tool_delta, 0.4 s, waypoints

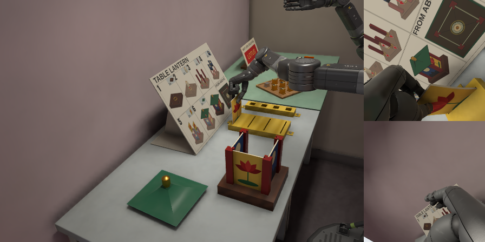R 475 233 1361, -62 -3 -78, -78 -3 62, 96, tips 15 -12 123, 21 106 124, 4 106 125, -13 107 122, -28 104 102. L 185 607 1220, -23 88 -41, 87 0 -50, 0, tips 15 -40 124, 17 -53 125, 6 -44 68, -10 -40 61, -21 -41 55. Base. Camera 725, -5 49 87, 100 9 0

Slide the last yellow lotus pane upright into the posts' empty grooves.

R500500500500500500500 L482501469502501502500t501489496i502511495m500500496r500499497l500499497 B500500500
